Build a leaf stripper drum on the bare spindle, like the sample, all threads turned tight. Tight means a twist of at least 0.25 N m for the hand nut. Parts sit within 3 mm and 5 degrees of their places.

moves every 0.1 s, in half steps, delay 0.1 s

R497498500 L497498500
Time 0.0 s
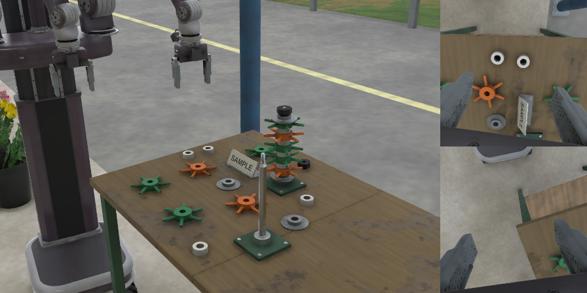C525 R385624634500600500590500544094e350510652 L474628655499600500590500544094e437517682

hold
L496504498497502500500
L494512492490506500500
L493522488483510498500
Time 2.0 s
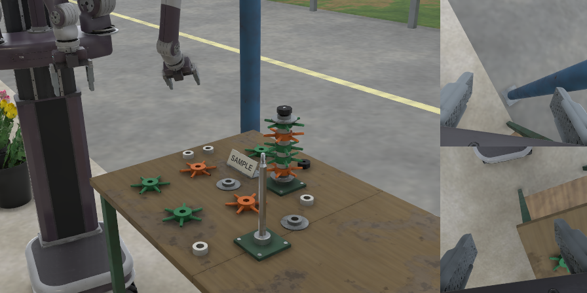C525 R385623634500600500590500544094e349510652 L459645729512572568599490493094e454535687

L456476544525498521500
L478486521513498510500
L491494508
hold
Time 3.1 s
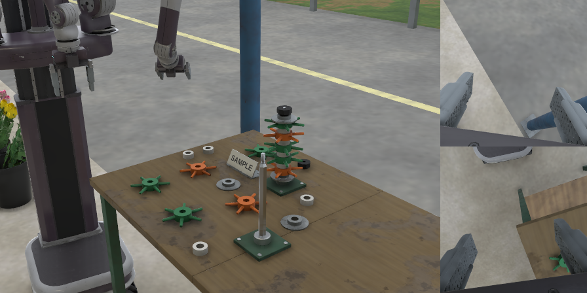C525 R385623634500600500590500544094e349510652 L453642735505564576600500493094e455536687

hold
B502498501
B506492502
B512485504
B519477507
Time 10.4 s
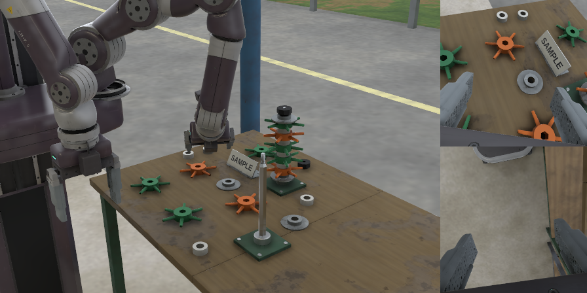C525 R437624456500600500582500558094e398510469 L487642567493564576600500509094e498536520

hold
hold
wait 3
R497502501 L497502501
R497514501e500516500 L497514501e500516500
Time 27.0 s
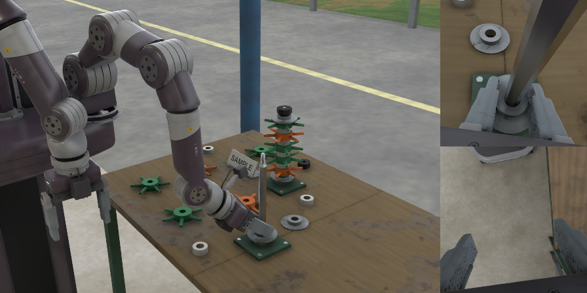C525 R427643470500600500582500557094e389529482 L522675515570564531540500409037e470570506

hold
hold
L490488498
L477472492
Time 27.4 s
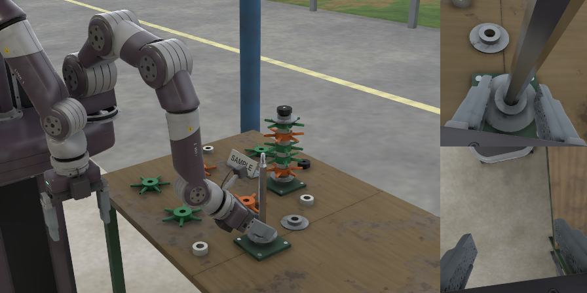C525 R427643470500600500582500557094e389529482 L522675515570564531540500409052e470570506

L459452488
L444434487
L436424501500500500510
L435422525
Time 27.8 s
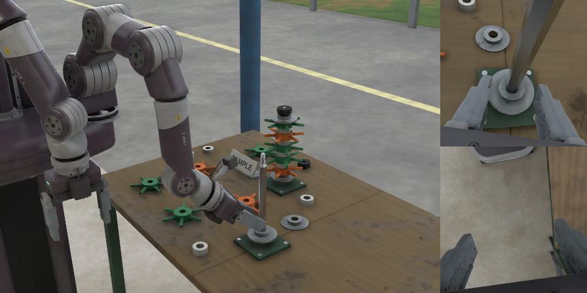C525 R427643470500600500582500557094e389529482 L515666513571564531540500408052e463561504

L451440554500492500500
L476472579500480500500
L498500594502470501500
L511516595502464501500
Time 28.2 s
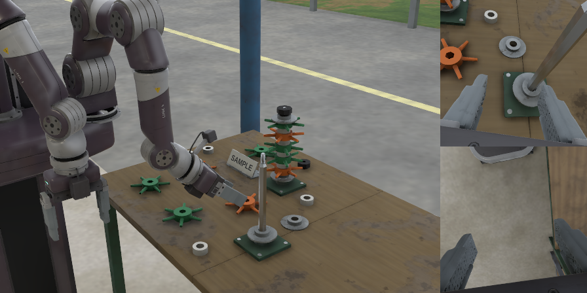C525 R427642470500600500582500557094e389529482 L505654522569564534545499411062e458549509

L517524592500462500500
L518530590500460500500
L519532588500460500500
L520534586501460498500
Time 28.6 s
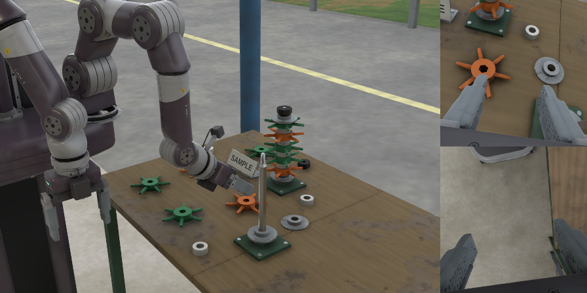C525 R427643470500600500582500557094e389529482 L508659541557565551567499425062e467553516

L519534577501462498500
L518536570500466500500
L514532555500472500500
L509526537500480500500
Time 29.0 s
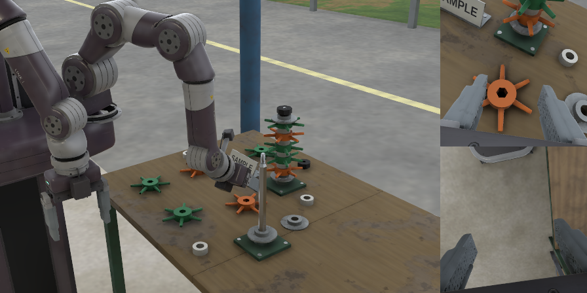C525 R427643470500600500582500557094e389529482 L513667557541565564584500446062e478561524

L503518521
L498506508501496498500
L497498501
L497498501
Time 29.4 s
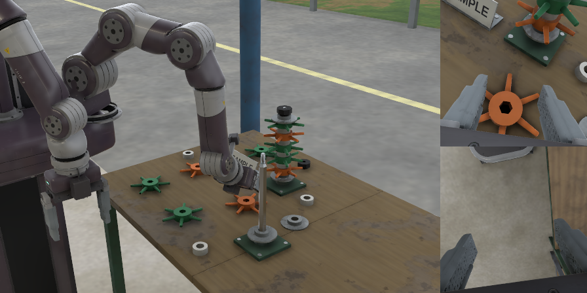C525 R427643470500600500582500557094e389529482 L514671562535564568589500454062e481566527

hold
L497504501
L496516500
L493530501
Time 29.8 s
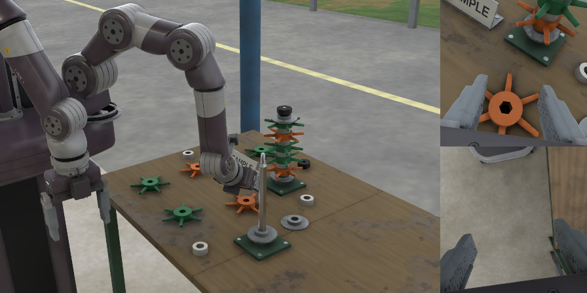C525 R427643470500600500582500557094e389529482 L514672562535564568589499454062e482566527

L493538501
L493536501
L496526500
L496514500
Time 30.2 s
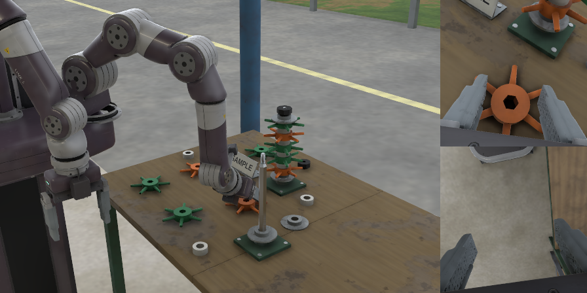C525 R427643470500600500582500557094e389529482 L513680563535564568589500455062e483575526

hold
L497500501
hold
L497498501499500502460
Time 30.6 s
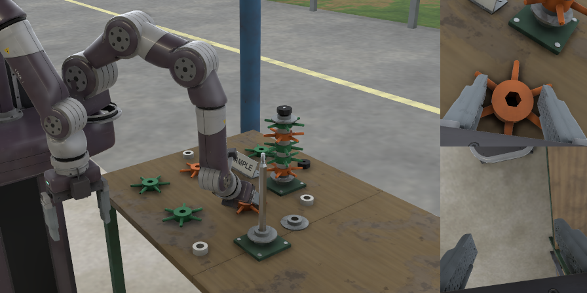C525 R427642470500600500582500557094e389529482 L513681563535564568589499454062e483576526

L498498499500500500460
L498498499500500500460
L497498501500500500490
L497486501500502500490
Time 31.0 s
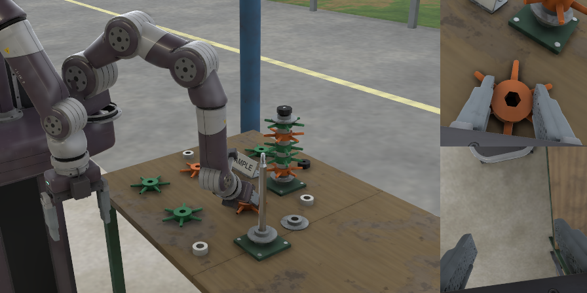C525 R427643470500600500582500557094e389529482 L513681562535564568589500454047e483575526

L498464499500504500490
L500436491500512500500
L503414484500524500500
L506398474501534498500
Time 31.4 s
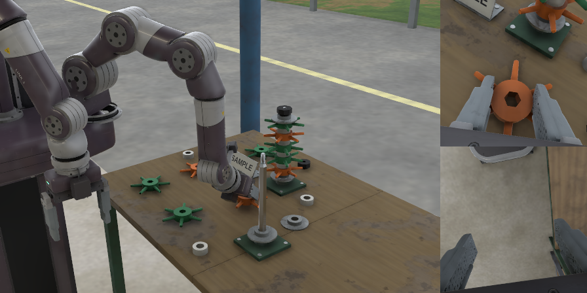C525 R427643470500600500582500557094e389529482 L514673561539565565586500448047e480564527

L506392468503536499500
L507392461503538499500
L508394455500538500500
L508398449500538500500
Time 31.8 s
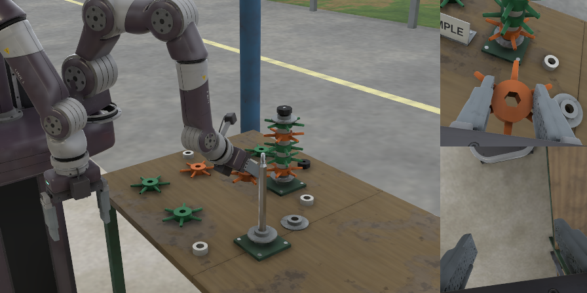C525 R427643470500600500582500557094e389529482 L515653555554564554571500430047e471548528

L509398442500538500500
L510404436503538499500
L510408430501538498500
L512414422500540500500
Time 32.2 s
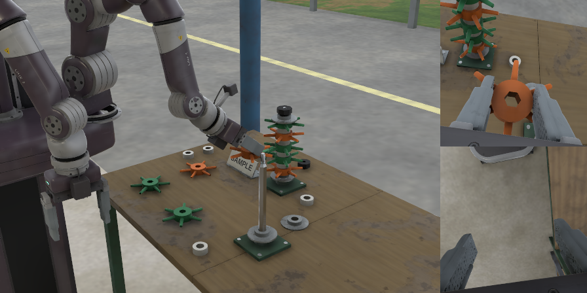C525 R427642470500600500582500557094e389529482 L517633543567564538549500413047e457531532

L510422416500540500500
L510438412500538500500
L508462411500534500500
L508486426500528500500
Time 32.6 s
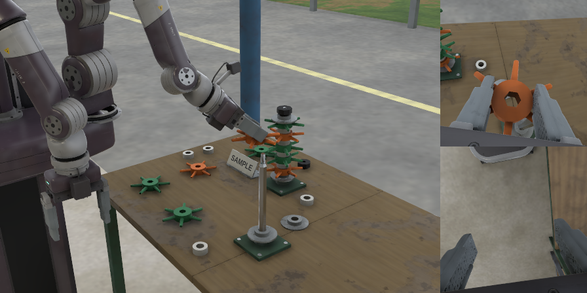C525 R427642470500600500582500557094e389529482 L520617524575564516521500402047e446520534

L506504450498520499500
L503510475498510499500
L500506491
L496500498
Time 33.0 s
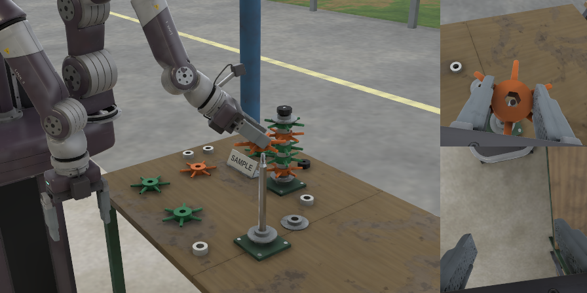C525 R427643470500600500582500557094e389529482 L521618515576564507509500400047e447522532

hold
hold
L503504499
L505510498500502500500
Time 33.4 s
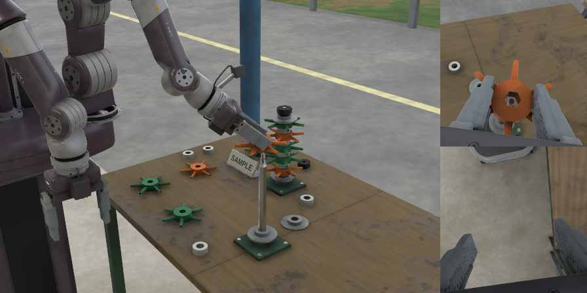C525 R427642470500600500582500557094e389529482 L522618515576564507509500400047e447522532

L503518497
L500524500e519516487
L497534501e525524483
L497544501e530530479
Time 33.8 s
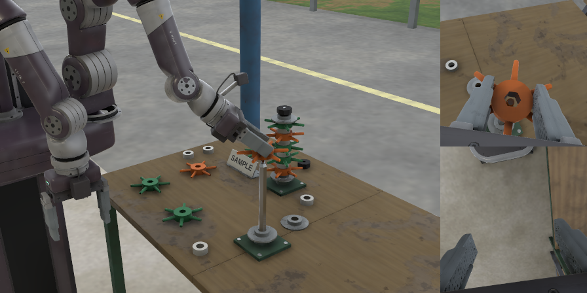C525 R427642470500600500582500557094e389529482 L523623514576565506508500400047e450524530

L496556500
L498564499
L497582501
L496596500
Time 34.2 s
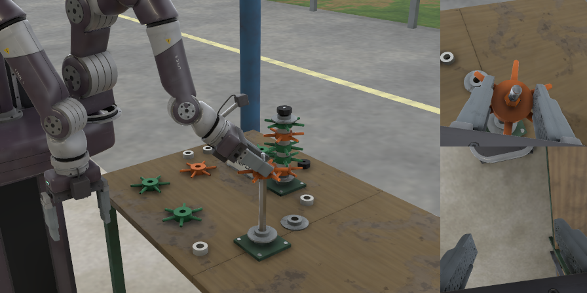C525 R427642470500600500582500557094e389529482 L523639515576564506508500400047e459536524

L496604498
L496604498
L498596499
L498584499
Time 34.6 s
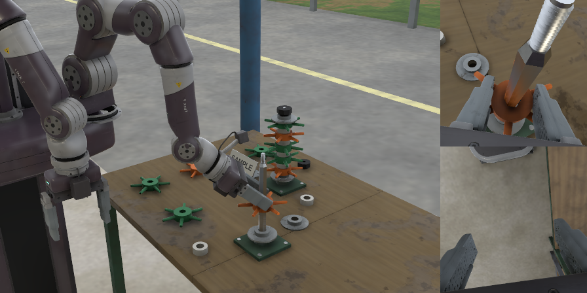C525 R427642470500600500582500557094e389529482 L523661515576564507509500400047e468555517

Re500498500 L496562498e510562493
Re500498500 L496540498e497542501
L498516499
L498502499
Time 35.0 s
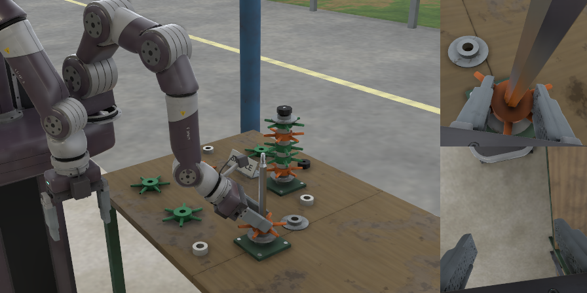C525 R427642470500600500582500557094e389529482 L522671515576564507509500400047e469565516

hold
hold
L498498499500500500515
hold
hold
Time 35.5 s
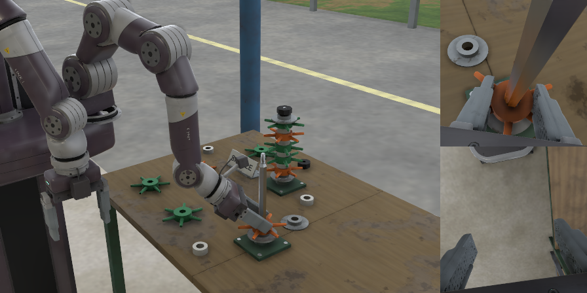C525 R427643470500600500582500557094e389529482 L522671515576564507509500400049e469565516

hold
L488488501
Re500498500 L475472502e476478504
L459454503500494500500e456458504
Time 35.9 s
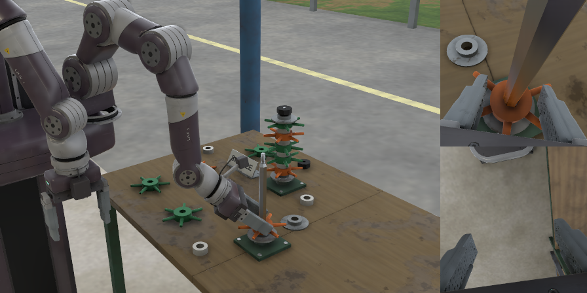C525 R427643470500600500582500557094e389529482 L522670514576564507509500400062e469564516

Re503500499 L444436507500484500500e449442492
L436424519500474500488
L435420531500468500500
L440422549500464500500
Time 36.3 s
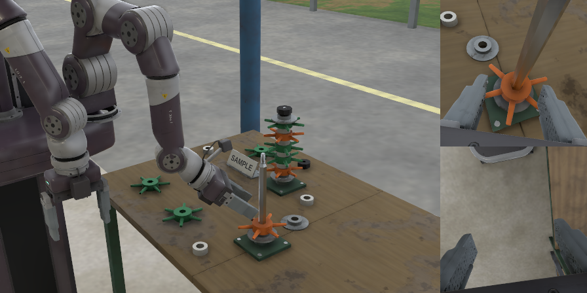C525 R427642470500600500582500557094e389529482 L512658516575564514518500402060e459553516

L446426568500462500500
L458436586500462500500
L468450602502462501500
L477466611502462501500
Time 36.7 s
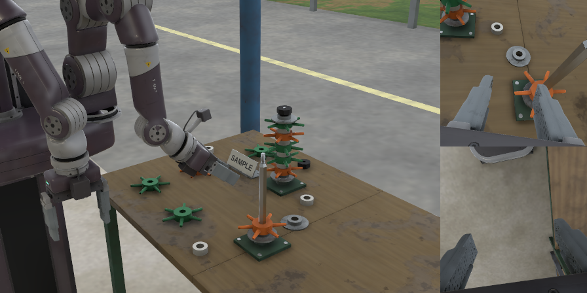C525 R427643470500600500582500557094e389529482 L501643529570565532542499409050e450538520

L485478614503462499500
L489488618503462499500
L492498617503462499500
L491506619500462500500
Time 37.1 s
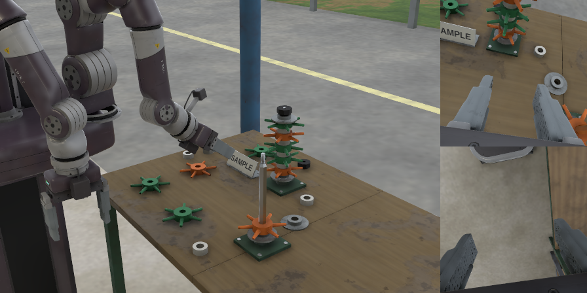C525 R427643470500600500582500557094e389529482 L498638555557565551567500425050e453533533

L490512617500462500500
L489516614503464499500
L487520613503464499500
L484524611503464499500
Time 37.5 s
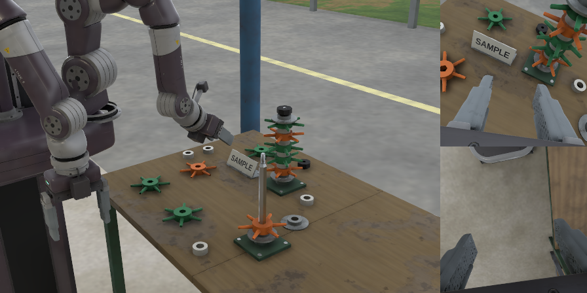C525 R427642470500600500582500557094e389529482 L496641576544565562582500442050e458536542

L482528611501464498500
L478532609500464500500
L472534608500464500500
L467536604503464499500
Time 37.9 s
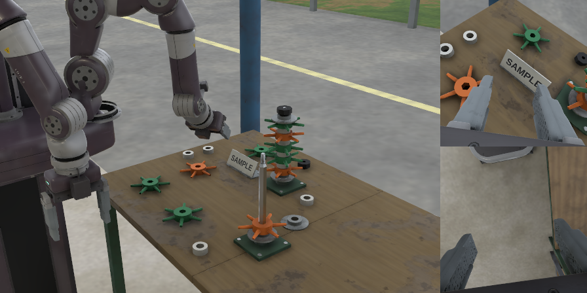C525 R427642470500600500582500557094e389529482 L493648601525565572595500468050e466544559

L464538602503462499500
L459540598502462501500
L454542595500464500500
L448544593500464500500
